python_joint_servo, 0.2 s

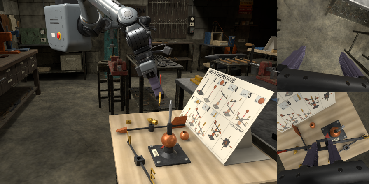R joints 48 141 -105 85 -21 32 -75, -49 -841 236, 26 -28 -92, -73 -68 0, 29. L joints 85 -19 11 14 -57 -101 -131, 662 -28 295, 3 -7 -100, -42 -91 5, 94. Torso joints 484. Base. Camera -629 -1384 480, 63 71 -30, 75 -66 1
right.servo_j([0.836, 2.455, -1.827, 1.476, -0.369, 0.556, -1.303])
right.gripper.move(0.029)
left.servo_j([1.486, -0.328, 0.198, 0.238, -0.999, -1.770, -2.282])
left.gripper.move(0.094)
torso.move(0.484)
base.move(0.000, 0.000, 0.000)

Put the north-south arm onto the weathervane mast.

right.servo_j([0.831, 2.383, -1.884, 1.253, -0.304, 0.761, -1.450])
right.gripper.move(0.000)
